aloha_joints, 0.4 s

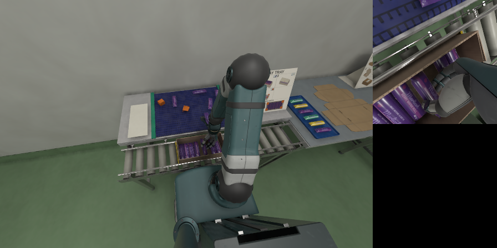R joints 7 34 134 29 66, 330 4 851, -38 60 -70, 5 -74 -67, 29, tips 15 24 124, 21 67 126, 4 67 125. Torso joints 670. Base. Head -7 56. Camera 11 164 1610, 56 -7 -83, -12 -99 0
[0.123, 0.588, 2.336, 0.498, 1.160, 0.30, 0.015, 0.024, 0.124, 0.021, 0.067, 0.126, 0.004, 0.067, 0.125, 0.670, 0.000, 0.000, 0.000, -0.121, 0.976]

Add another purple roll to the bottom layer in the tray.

[0.120, 0.580, 2.340, 0.503, 1.156, 0.34, 0.015, 0.020, 0.124, 0.021, 0.071, 0.125, 0.004, 0.070, 0.126, 0.670, 0.000, 0.000, 0.000, -0.121, 0.976]
